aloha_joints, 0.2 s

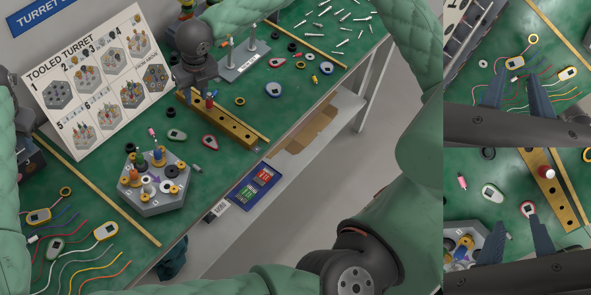R joints 109 22 -101 106 -74 81 -83, 679 80 162, 0 0 -100, -26 -97 0, 33. L joints 121 63 -114 93 104 -93 -27, 785 512 232, 0 0 -100, -82 -57 0, 29. Torso joints 450. Base. Camera -23 643 1198, 42 -40 -82, -67 -74 2
[2.114, 1.095, -1.985, 1.621, 1.808, -1.625, -0.479, 0.26, 1.902, 0.380, -1.764, 1.852, -1.300, 1.420, -1.456, 0.30, 0.450, 0.000, 0.000, 0.000]

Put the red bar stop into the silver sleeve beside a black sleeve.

[2.114, 1.095, -1.985, 1.620, 1.808, -1.625, -0.479, 0.26, 1.889, 0.452, -1.792, 1.866, -1.326, 1.410, -1.527, 0.30, 0.450, 0.000, 0.000, 0.000]
